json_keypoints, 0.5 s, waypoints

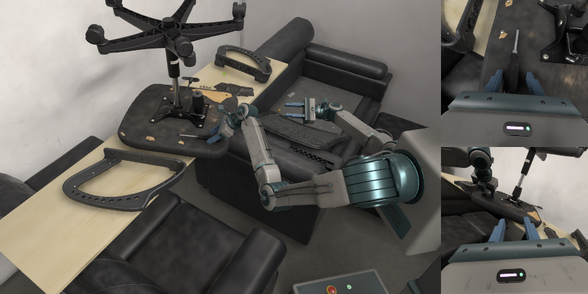R 763 158 917, 25 97 2, 86 -23 45, 40. L 697 522 879, 24 67 -71, 94 -34 0, 53. Camera -366 684 1865, 70 -13 -70, -19 -98 0
{"right": {"points": [733.7, 42.2, 914.6, 737.5, 165.3, 903.0, 789.3, 151.6, 930.2]}, "left": {"points": [668.3, 441.6, 963.7, 731.2, 509.2, 878.9, 663.0, 533.9, 879.0]}}

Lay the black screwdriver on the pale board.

{"right": {"points": [733.9, 42.1, 914.1, 737.7, 165.3, 902.7, 789.5, 151.5, 929.9]}, "left": {"points": [668.2, 442.4, 962.7, 714.1, 516.1, 877.9, 680.0, 528.5, 878.0]}}
